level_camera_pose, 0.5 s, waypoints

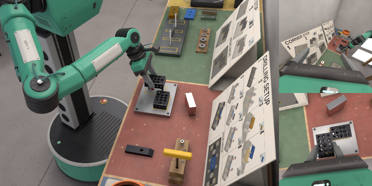R -1 818 921, 41 91 -10, -25 0 -97, 50. L 234 554 1342, 13 33 -93, -99 -2 -14, 110. Base. Camera 886, -5 69 72, 100 7 0
R500705480541591490475500403050 L559639585513533407401498486110 B500500500

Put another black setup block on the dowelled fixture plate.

R500708481542590490476500403041 L559639586513533407401498486110
